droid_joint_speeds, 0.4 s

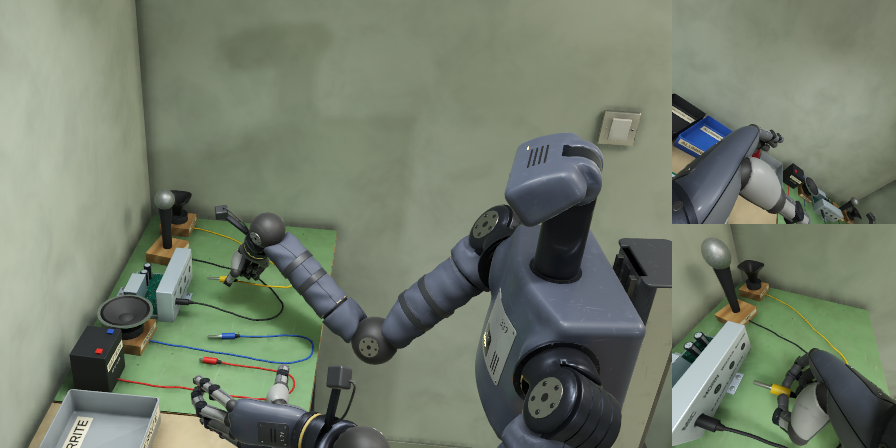R joints 39 -1 29 91 145 93 -109, 602 -453 55, 48 14 -87, -16 -96 -25, 2, tips 18 34 106, 18 58 107, 7 45 63, -10 43 56, -22 41 51. L joints 36 13 18 126 57 -90 70, 525 189 352, 27 -95 -18, -96 -28 0, 96, tips 15 12 123, 21 -106 124, 4 -106 125, -13 -107 122, -28 -104 102. Torso joints 679. Base. Camera 461 1053 1128, -5 -85 -52, -100 3 5

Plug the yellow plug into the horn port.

[-0.04, 0.09, -0.24, -0.23, 0.12, -0.07, 0.32, 1.00, -0.002, -0.005, 0.003, -0.002, 0.003, 0.003, 0.000, 0.000, 0.000, 0.000, 0.000, 0.000, 0.000, 0.000, 0.000, 0.00, 0.00, 0.01, 0.00, 0.00, 0.00, 0.00, 0.00, 0.000, 0.000, 0.000, 0.000, 0.000, 0.000, 0.000, 0.000, 0.000, 0.000, 0.000, 0.000, 0.000, 0.000, 0.000, 0.001, 0.000, 0.000, 0.000]
